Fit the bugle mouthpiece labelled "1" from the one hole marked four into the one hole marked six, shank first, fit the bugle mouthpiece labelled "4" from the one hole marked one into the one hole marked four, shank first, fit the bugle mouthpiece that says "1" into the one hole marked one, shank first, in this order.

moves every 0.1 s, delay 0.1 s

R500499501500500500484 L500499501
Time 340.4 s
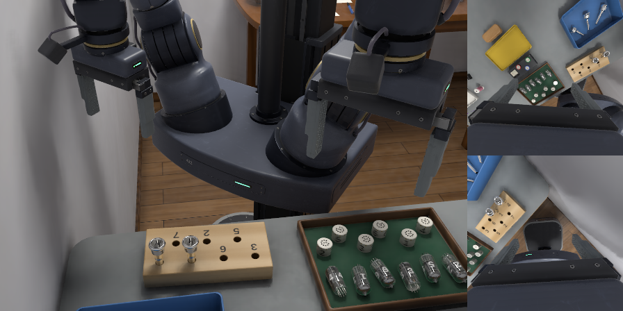C536 R455600415500600500417500556110e444522490 L536577353500600500417500556110e571523423

R502500498500502500500
R504501493500506500467
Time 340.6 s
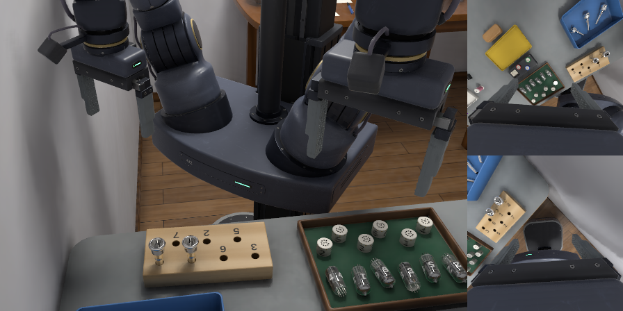C536 R455600414500600500417500556110e444522489 L536577353500600500417500556110e571523423

R508502484500511500500
R513504474500516500460
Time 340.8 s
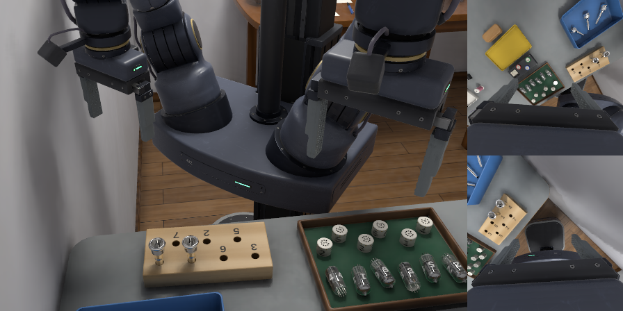C536 R456601412500600500421500561100e444522488 L536577353500600500417500556110e571523423

R516507465500517500467
R519510458499518500465
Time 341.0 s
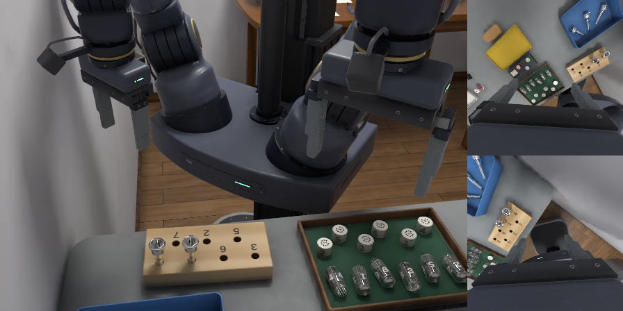C536 R459602405500600501429500571072e445523482 L536577353500600500417500556110e571523423

R521513456499518500500
R521516457499518500500
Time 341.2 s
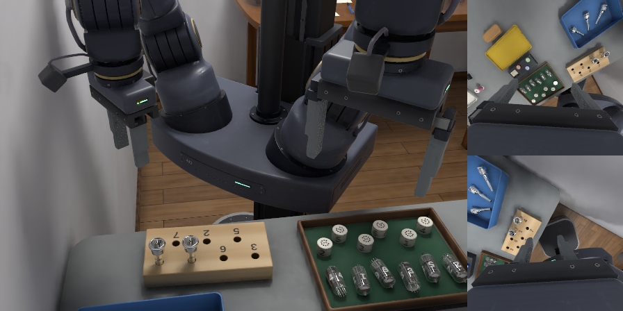C536 R463605395500600500439500580044e448525472 L536577353500600500417500556110e571523423

R519522461499519500500
R515529468499518500500
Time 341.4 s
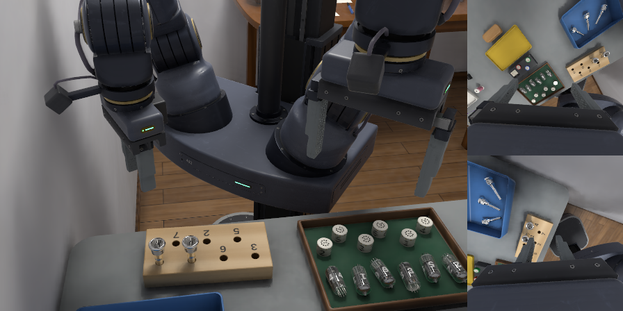C536 R468609386500600500451500587044e452528462 L536577353500600500417500556110e571523423

R510532478499516500500 L500499502
R505529489499512500500
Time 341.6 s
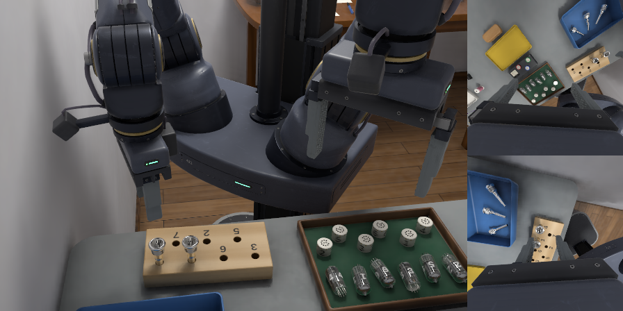C536 R471616379500600501463499593044e456533454 L536577353500600500417500556110e571523423

R502524496499507500500
R501518500
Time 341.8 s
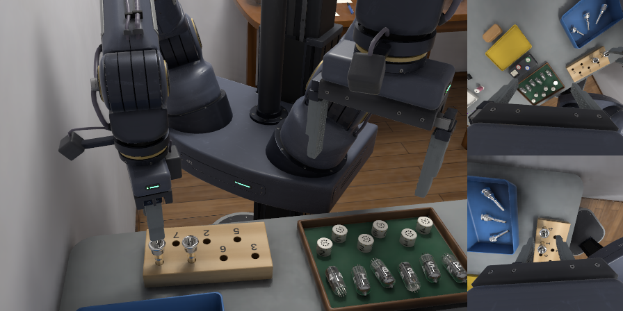C536 R471622377500600500471500596044e458535450 L536577353500600500417500556110e571523423

R500510501
R499503501
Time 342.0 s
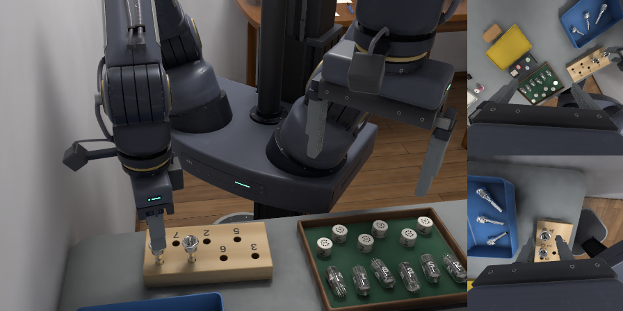C536 R472626377500600500472500596044e459537448 L536577353500600500417500556110e571523423

hold
hold
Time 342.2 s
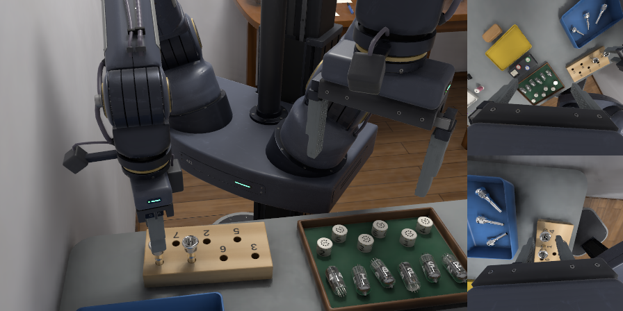C536 R471626377500600500472500596044e459537448 L536577353500600500417500556110e571523423

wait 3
R500499502
R499499503
hold
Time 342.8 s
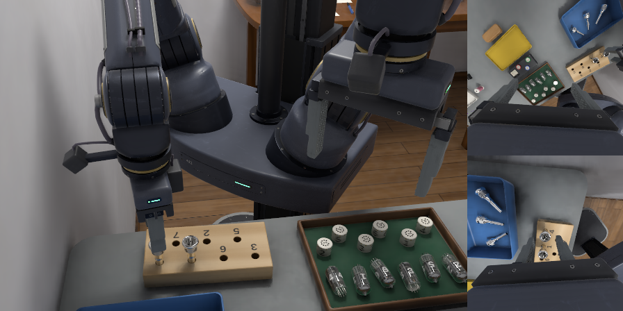C536 R471626377500600500472500596044e459537448 L536577353500600500417500556110e571523423

hold
hold
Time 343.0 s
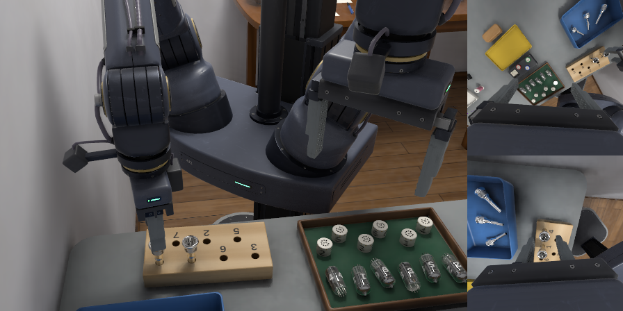C536 R471626377500600500472500596044e458536448 L536577353500600500417500556110e571523423

R500503501
R500509501
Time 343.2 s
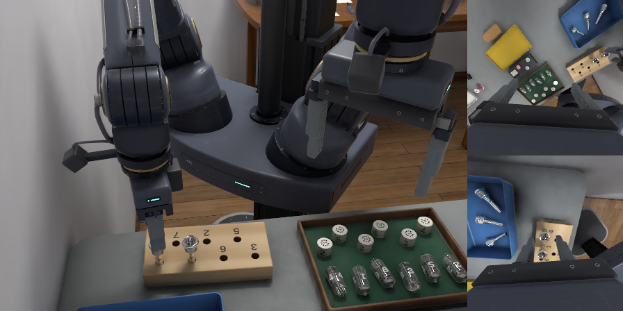C536 R471627377500600500472500596044e458537448 L536577353500600500417500556110e571523423

R500515501
R500518501
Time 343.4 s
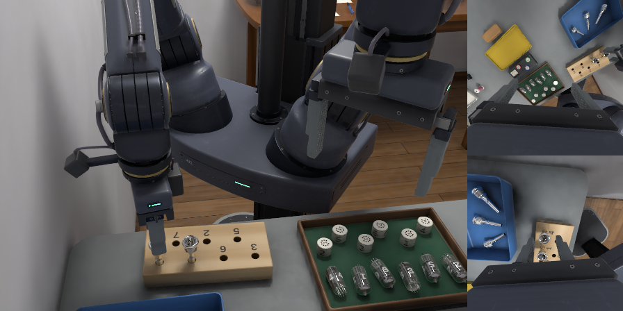C536 R471629377500600500472500596044e458537448 L536577353500600500417500556110e571523423

R500515502
R499509501
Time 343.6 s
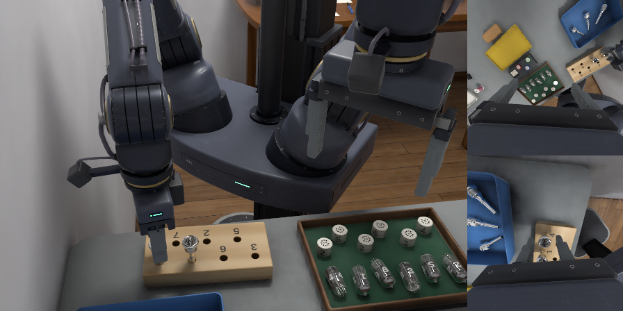C536 R471633377500600500472500596044e459538446 L536577353500600500417500556110e571523423

R499503501
hold
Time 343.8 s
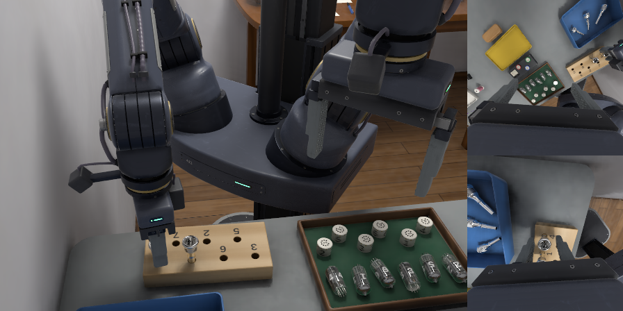C536 R471635377500600500472500596044e459539445 L536577353500600500417500556110e571523423

hold
R500499501500501500468
hold
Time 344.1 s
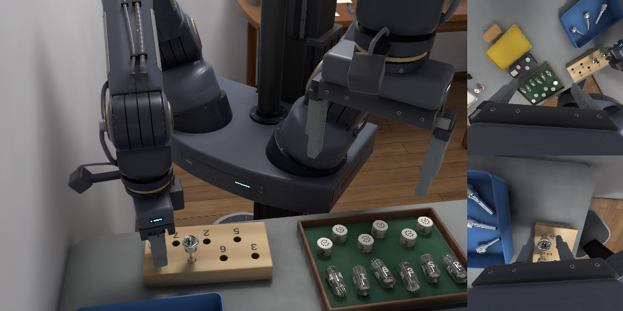C536 R471635377500600500472500596044e459539445 L536577353500600500417500556110e571523423

R500500501
hold
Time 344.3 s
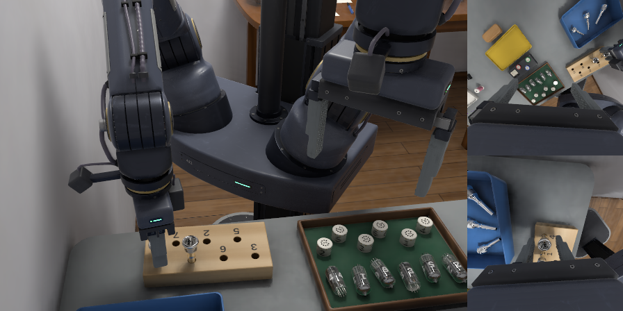C536 R471635377500600500473500596037e459539445 L536577353500600500417500556110e571523423

hold
hold
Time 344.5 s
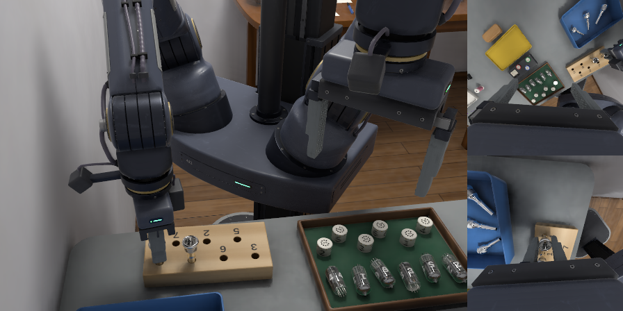C536 R471635377500600500473500596025e459539445 L536577353500600500417500556110e571523423

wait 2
R500494501
R500488501
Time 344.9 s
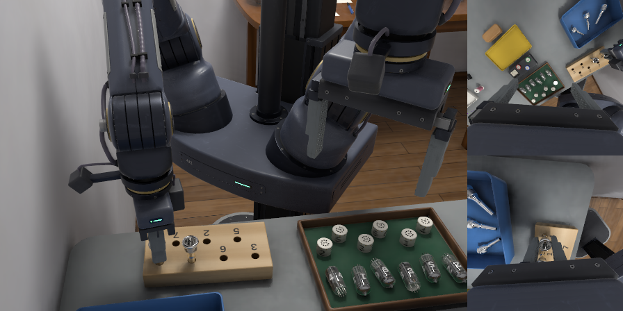C536 R471635377500600500473500596025e459539445 L536577353500600500417500556110e571523423

R501477501
R502467502
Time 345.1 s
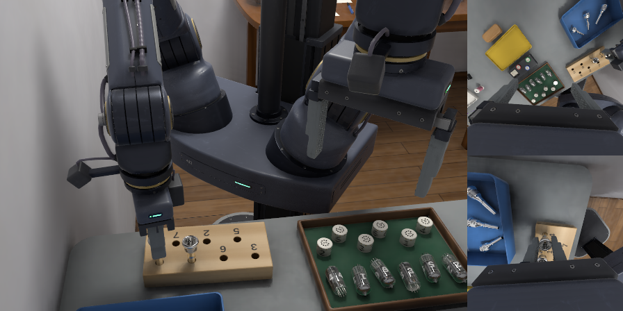C536 R471631377500600500473500596025e459538446 L536577353500600500417500556110e571523423

R510461503
R521461503
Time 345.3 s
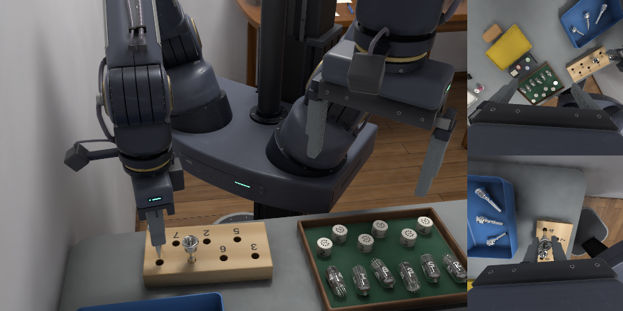C536 R472624377500600500473500596025e459536448 L536577353500600500417500556110e571523423

R533471504
R540486505
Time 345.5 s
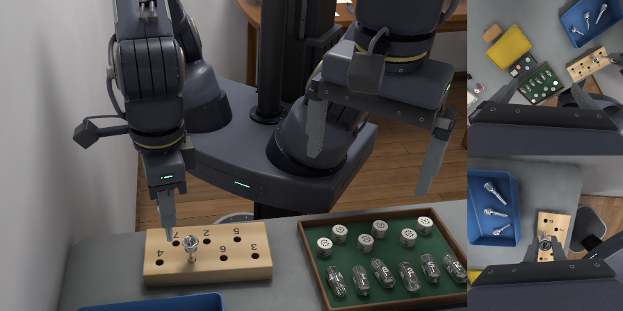C536 R478615378500600500473500596025e461534451 L536577353500600500417500556110e571523423

R539504505
R534517504
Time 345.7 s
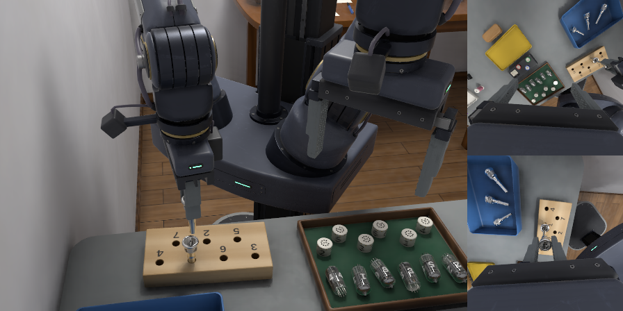C536 R487614378499600500473500596025e465534451 L536577353500600500417500556110e571523423

R522524503
R512524503
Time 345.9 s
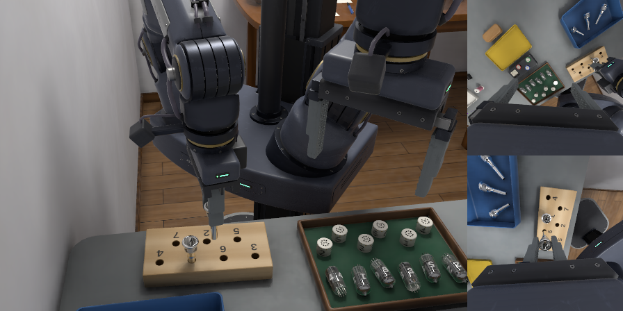C536 R494619379499600500472500596025e469535449 L536577353500600500417500556110e571523423

R505520502
R502513501
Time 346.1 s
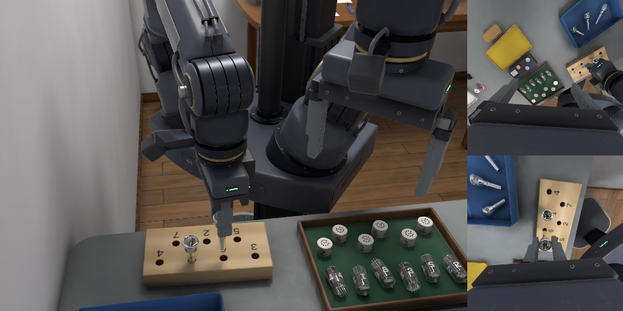C536 R496625379500600500473500596025e471537447 L536577353500600500417500556110e571523423

R500506502
hold
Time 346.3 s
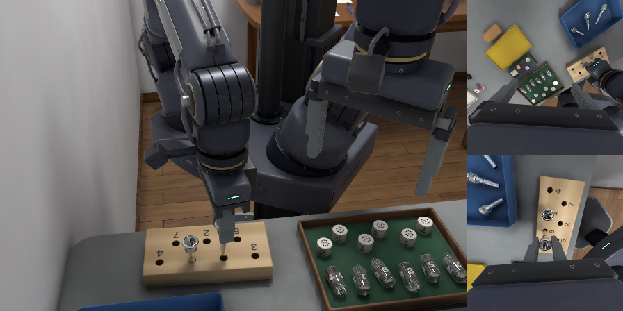C536 R496627379500600500473500596025e472537447 L536577353500600500417500556110e571523423

R499499501
hold
hold
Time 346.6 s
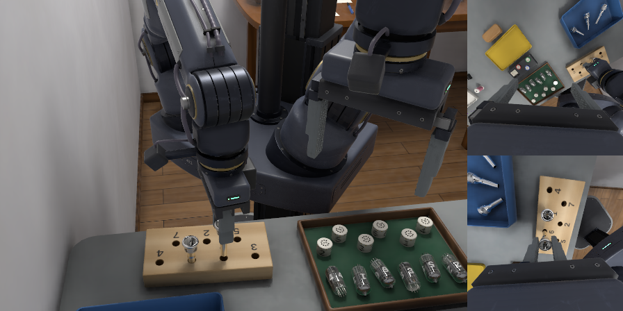C536 R496627379500600500473500596025e471537447 L536577353500600500417500556110e571523423

hold
R500501501
R500503501
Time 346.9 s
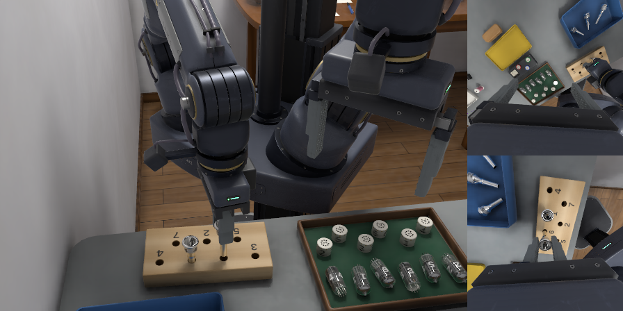C536 R496627379500600500473500596025e471537447 L536577353500600500417500556110e571523423

R499506501
R499508502
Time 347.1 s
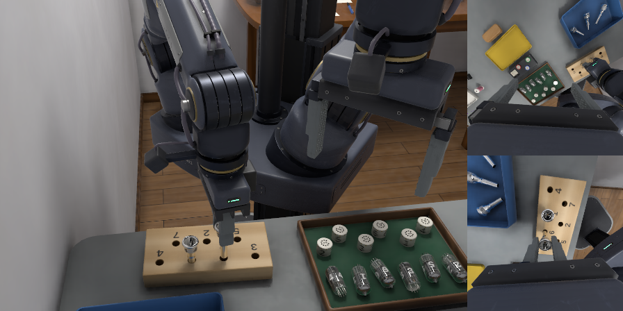C536 R496628379500600500473500596025e472538446 L536577353500600500417500556110e571523423

R500509502
R500510501
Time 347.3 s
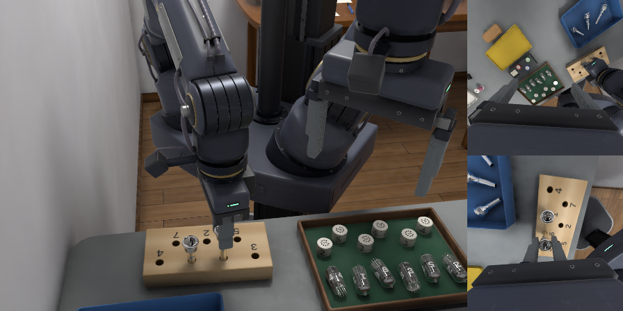C536 R496630379500600500473500596025e472538446 L536577353500600500417500556110e571523423

R499511501
R499509501
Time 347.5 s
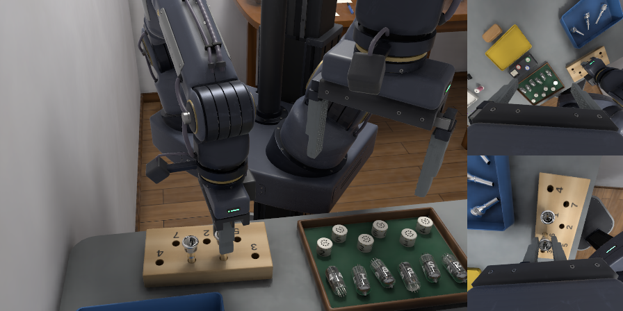C536 R496633379500600500473500596025e472539445 L536577353500600500417500556110e571523423

R500504501
hold
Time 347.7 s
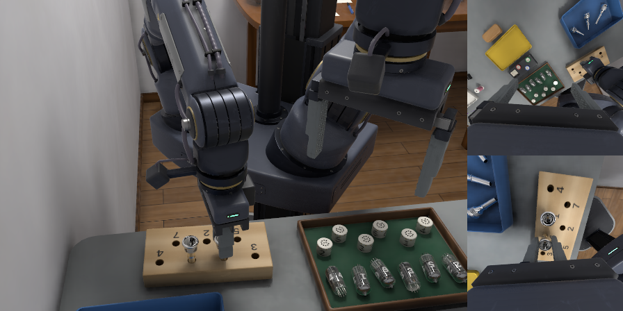C536 R496635379500600500473500596025e472540444 L536577353500600500417500556110e571523423

R500500501
hold
R500500501500500500519
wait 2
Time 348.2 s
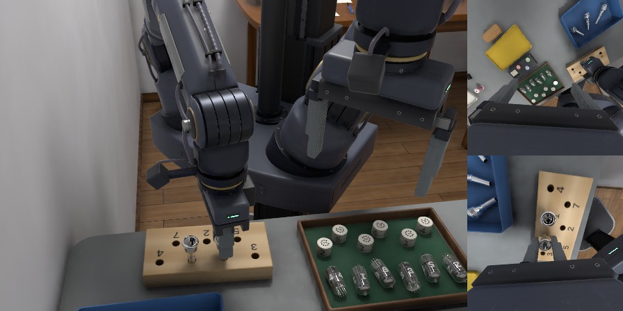C536 R496635379499600500473500596025e472540444 L536577353500600500417500556110e571523423

hold
hold
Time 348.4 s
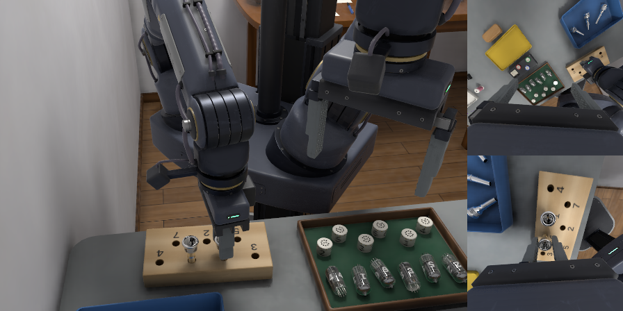C536 R496635379499600500473500596035e472540444 L536577353500600500417500556110e571523423

hold
hold
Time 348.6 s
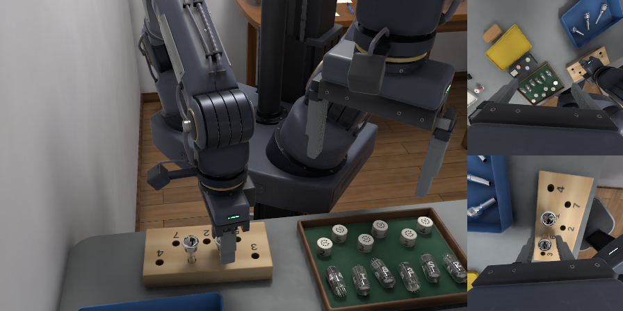C536 R496635379499600500473500596044e472540444 L536577353500600500417500556110e571523423

hold
R500492501
R499484501
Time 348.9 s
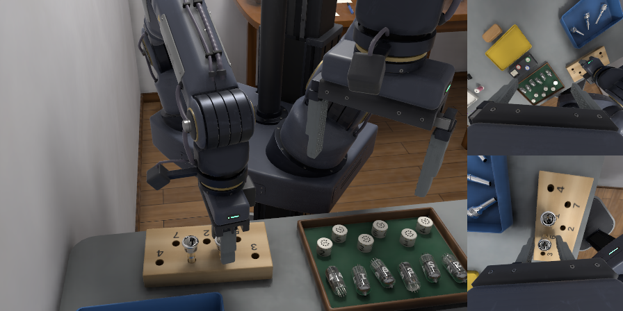C536 R496635379499600500473500596044e472540444 L536577353500600500417500556110e571523423

R495476501
R488471500
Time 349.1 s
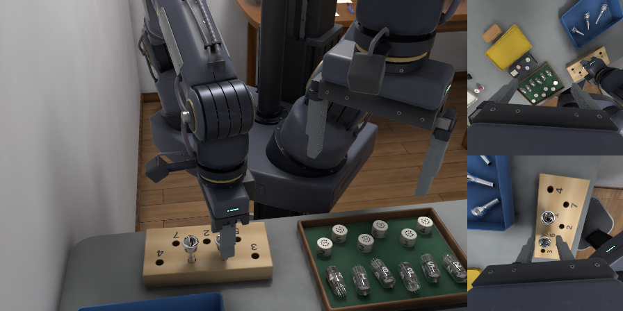C536 R496630379499600500473500596044e472539445 L536577353500600500417500556110e571523423

R478479499
R471491497
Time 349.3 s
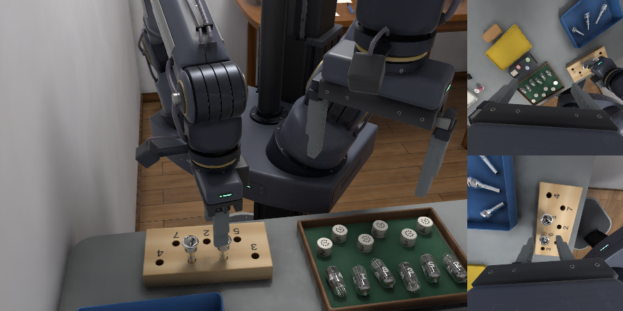C536 R493624379500600500473500596044e470537447 L536577353500600500417500556110e571523423

R476503498
R486508499
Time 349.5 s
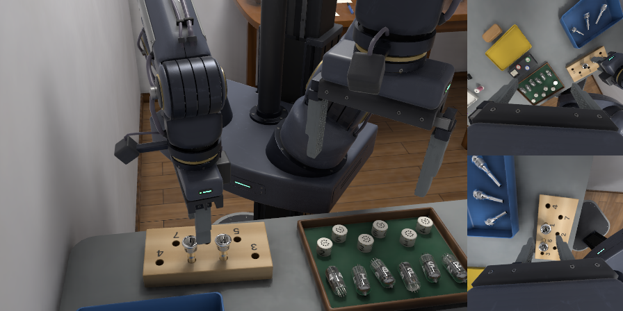C536 R486624378500600500473500596044e467536448 L536577353500600500417500556110e571523423

R495506501
R498502501
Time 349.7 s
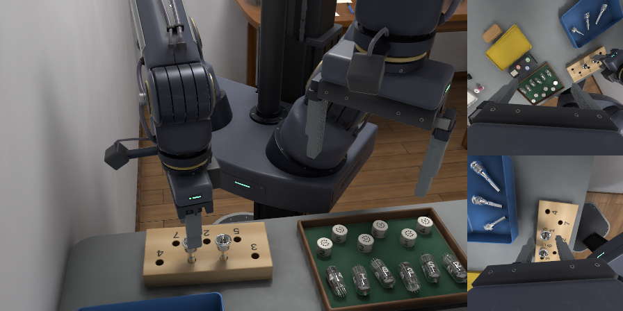C536 R484626378500600500473500596044e466537447 L536577353500600500417500556110e571523423

R499500501
hold
hold
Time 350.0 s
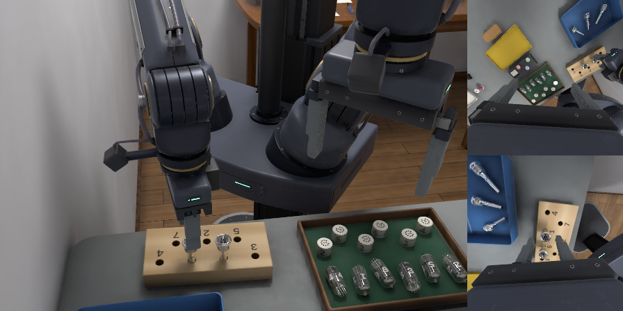C536 R484626378500600500473500596044e465537447 L536577353500600500417500556110e571523423

hold
R500504502
R500509502
